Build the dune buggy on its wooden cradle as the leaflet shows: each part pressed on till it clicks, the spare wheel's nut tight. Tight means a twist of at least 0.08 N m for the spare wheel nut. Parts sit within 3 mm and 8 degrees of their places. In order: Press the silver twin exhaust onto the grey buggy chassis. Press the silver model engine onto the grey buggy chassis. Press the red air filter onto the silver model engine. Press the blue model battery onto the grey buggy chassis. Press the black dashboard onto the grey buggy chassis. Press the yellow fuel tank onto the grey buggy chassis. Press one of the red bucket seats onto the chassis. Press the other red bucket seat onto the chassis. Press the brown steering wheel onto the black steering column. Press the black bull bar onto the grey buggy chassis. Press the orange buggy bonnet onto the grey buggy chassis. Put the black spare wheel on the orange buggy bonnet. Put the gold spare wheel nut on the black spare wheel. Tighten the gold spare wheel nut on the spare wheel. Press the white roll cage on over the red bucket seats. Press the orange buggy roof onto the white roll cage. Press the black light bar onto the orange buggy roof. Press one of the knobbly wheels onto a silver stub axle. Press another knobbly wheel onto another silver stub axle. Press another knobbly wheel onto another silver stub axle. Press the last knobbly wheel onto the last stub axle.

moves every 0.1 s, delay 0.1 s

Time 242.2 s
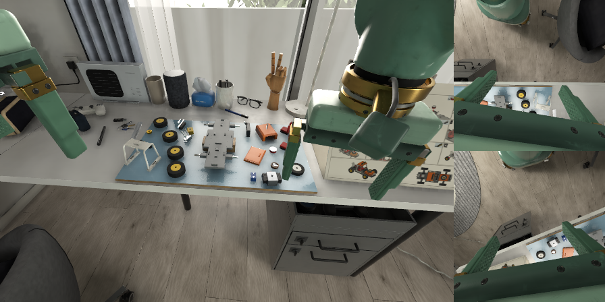C541 R537559295500600500404500529110e601508261 L443539295500600501404500529110e382494258 E517542

hold
L500500499
B503501502
R500499499 B505502504
B508503506
B510504508
L500499500 B513505510
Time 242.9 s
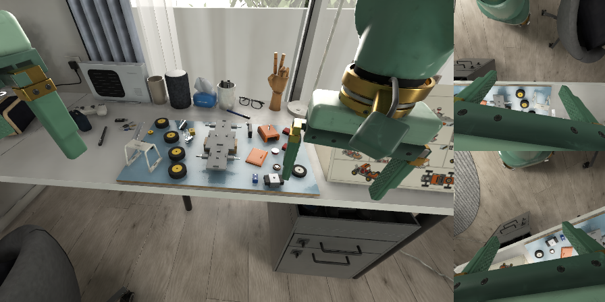C541 R537559295500600500404500529110e600508262 L443539295500600501404500529110e382494258 E517542

B515506511
B517507513
B519508515
B521508516
B523509517
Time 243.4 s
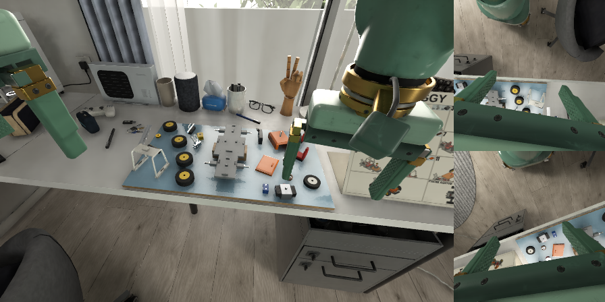C541 R537559295500600500404500529110e601508261 L443539295500600501404500530110e382494258 E517542

R500500500 B524510519
B525510519
B526511520
B527511521
B527511521
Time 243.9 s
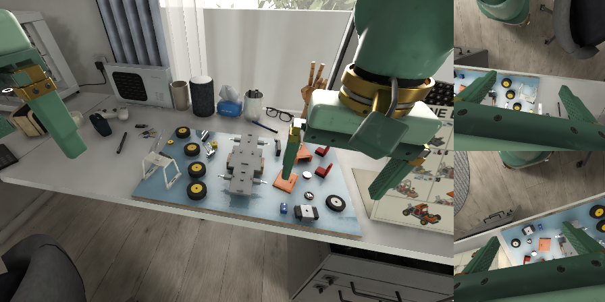C541 R536559295500600500404500529110e600508264 L443539295500600501404500529110e381494259 E517542

B527511521
B528511521
B527511521
B526511520
B526510519
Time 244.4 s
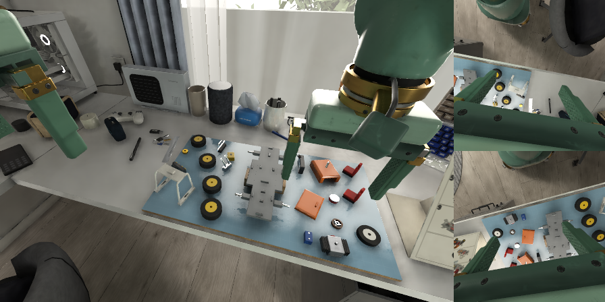C541 R536559295500600500404500529110e601508261 L443539295500600501404500529110e382494258 E517542

B525510519
B523509518
B522509517
B520508515
B518507513
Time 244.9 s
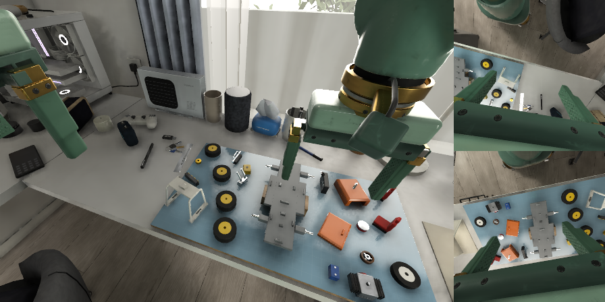C541 R536559295500600500404500529110e600508263 L443539295500600501404500530110e381494258 E517542

B515506512
B513505511
B511504508
B509504506
B506503505
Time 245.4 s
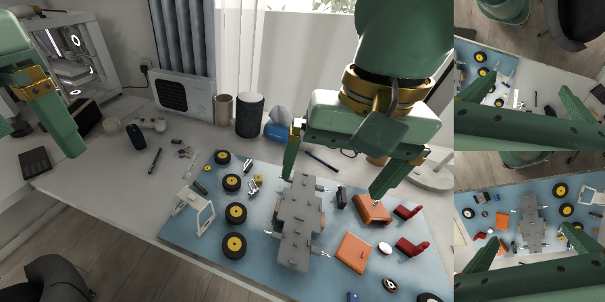C541 R536559295500600500404500529110e600508262 L443539295500600501404500530110e382494258 E517542

B503501503
hold
hold
hold
hold
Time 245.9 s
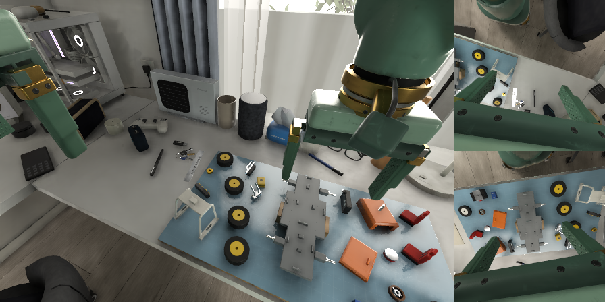C541 R536559295500600500404500529110e600508261 L443539295500600501404500529110e382494258 E517542

hold
L498500501500497499500
L493501505501493497500
L487502509501488495500
L482504512500483493500
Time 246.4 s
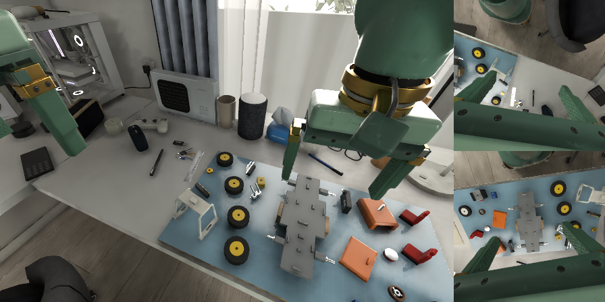C541 R536559295500600500404500529110e601508261 L441539297503600502403502523110e379498257 E517542

L480508515499478491500
L479513517498475490500
L480519520496473489500e480547508
L484526522493472489500e483554515
L491532523491472490500e489556521
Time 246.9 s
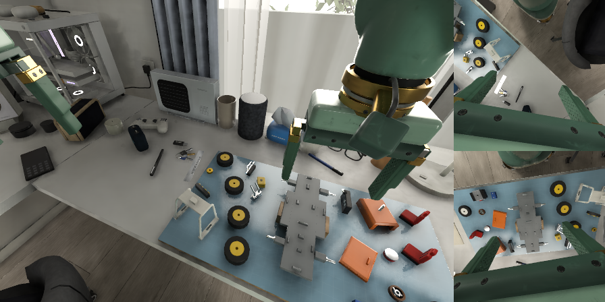C541 R536559295500600500404500529110e601508261 L431545305519598502403519485110e370514258 E517542

L501536524489473491500e496557527
L513539524487476494500e504557536
L525540525486479497500e515552545
L536538523487481500500e524544548
L546533521489484504500e532534551
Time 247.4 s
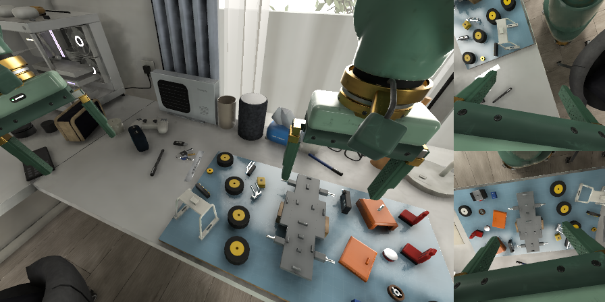C541 R537559295500600500404500529110e601508262 L436566319534594493426522437110e373548280 E517542

L551528518491486508500e539523551
L552521514494489511500e544512549
L551516511498490513500e546503545
L547511509502491513500e544496538
L542507507505492513500e542491532
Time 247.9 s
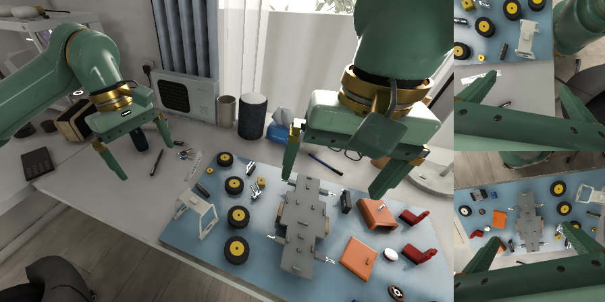C541 R536559295500600500404500529110e601508261 L462578328520597487440502420110e395553304 E517542

L535504505506493512500e538488525
L528502503507494511500e532487519
L521500503507495508500e526488514
L514500502505496506500
L507500501503498503500
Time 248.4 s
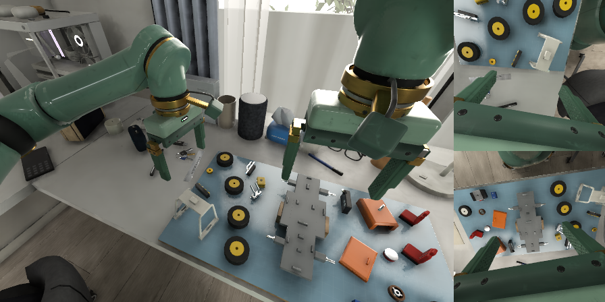C541 R536559295500600500404500529110e600508261 L477580330502600498450499413110e411547314 E517542

hold
hold
hold
hold
E490506
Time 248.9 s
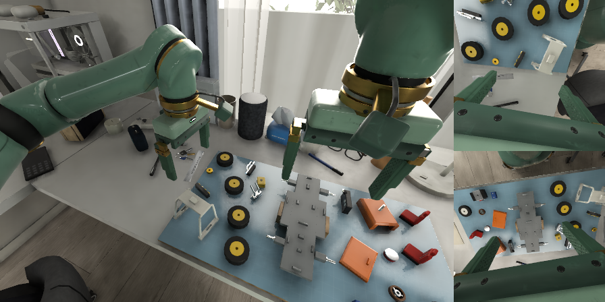C541 R536559295500600500404500529110e601508261 L478580331500600500451500413110e411547314 E517542

E465519
E434536
E411548
E408550
E428539
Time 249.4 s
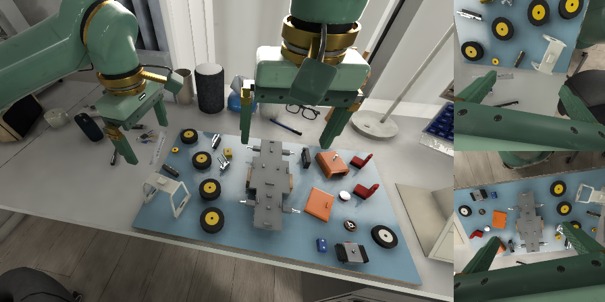C551 R514555305500600500400500497110e586504293 L448576320500600500481500402110e389543284 E499551

hold
hold
hold
hold
hold
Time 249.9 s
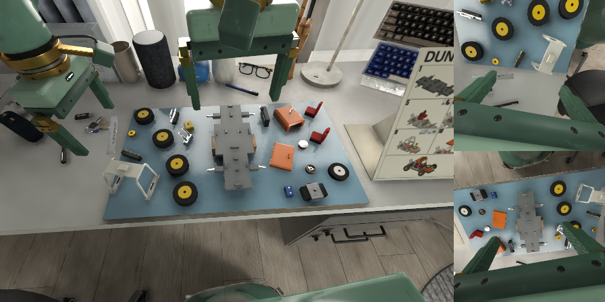C555 R503554307500600500402500483110e576503305 L435575313500600500495500400110e383542268 E491556

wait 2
R491510507500518500460 L483499499501500500500
R482521515500537500460 L469499498
R474530520500549500460 L474500498
R472533523501556500474
R472535525501559500500
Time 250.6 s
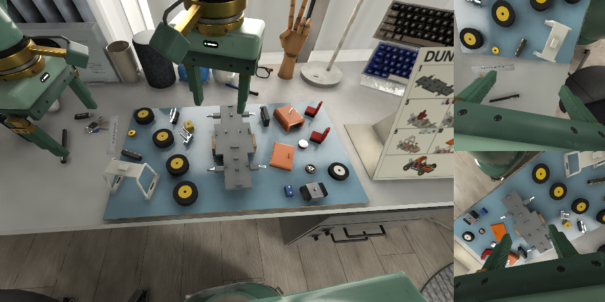C555 R495563314500600499407500536049e569508309 L427575312500600501495501400110e378541262 E491556

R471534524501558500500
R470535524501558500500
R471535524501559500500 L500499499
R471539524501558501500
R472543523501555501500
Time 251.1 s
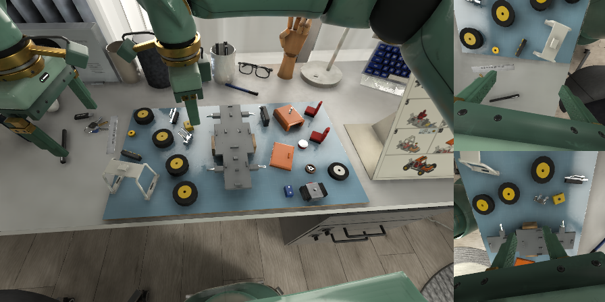C555 R478584328501600499497501600045e548525313 L427575312500600501495501400110e378541262 E491556

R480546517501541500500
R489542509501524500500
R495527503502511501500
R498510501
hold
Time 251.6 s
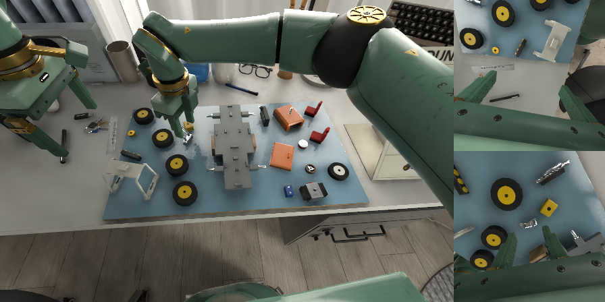C555 R472600333500600499539501592045e541537312 L427575312500600501495501400110e378541262 E491556

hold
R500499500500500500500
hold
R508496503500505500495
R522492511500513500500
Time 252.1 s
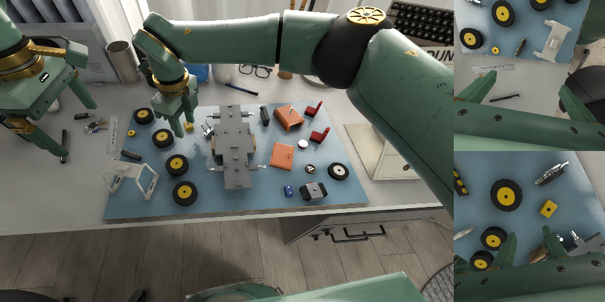C555 R473600334500600499541501591040e542537313 L427575312500600501495501400110e378541262 E491556

R530493516500517500500e527501505
R530501515500517500500
R521507511500513500500
R510504505
hold
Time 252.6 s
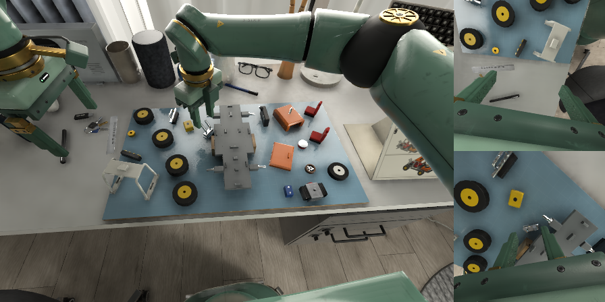C556 R484600340499600499562501579040e552538315 L427575312500600501495501400110e378541262 E491556

hold
hold
hold
R500514499500498500500
R500527499500497500500
R500530499
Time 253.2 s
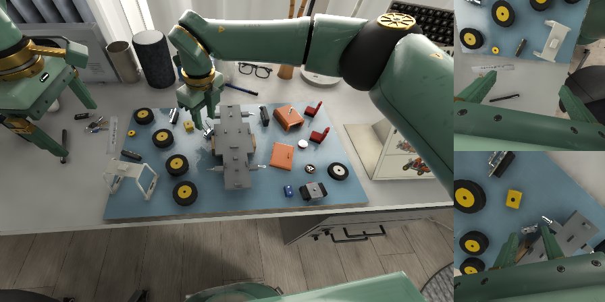C555 R484606340500600499560501580040e552542315 L427575312500600501495501400110e378541262 E491556

R500522500
R500512499
R501504499500500500486
hold
R501502499
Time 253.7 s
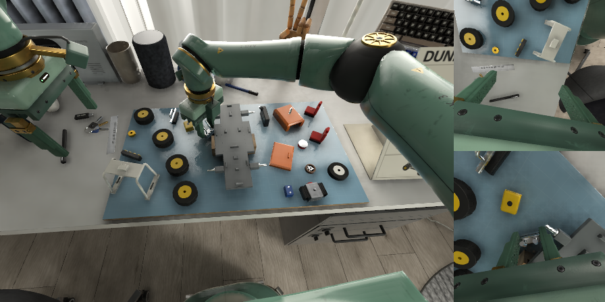C555 R484611340500600500559500581033e551545314 L427575312500600501495501400110e378541262 E491556

hold
L504501500500500500460
R501502499500500500490 L520507501500499498460
L540513503500499495460
L556519504500500493460
R501499499 L562522504500499492460e532530527
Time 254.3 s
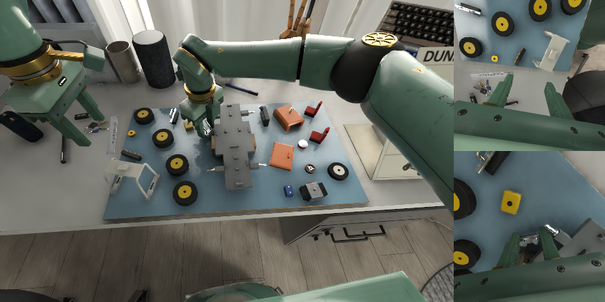C555 R484611340500600500559500581033e551545314 L435578313503600501496501400052e382544266 E491556

R501484499 L565522504500499492477e536533526
R502465501500502500500 L566522504500499492500e539532523
R506450506500509500500 L567522503500499491500e542530520
R512448514500518500500 L567522503500499491500e541526517
R522461525500531500500 L566523504501499492500e541521514
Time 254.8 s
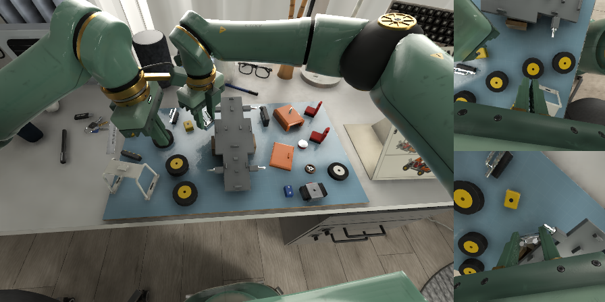C555 R485599341500600500564500577033e553538315 L468590316517599500498500400004e401560280 E491556

R530480535500543500500 L564523504501499492500e542520511
R532502537500546500500 L558519504501499492500e537515509
R529518533500542500500 L548516502500500493500e530512506
R518526522500527500500 L528509502
R508525509501512500500
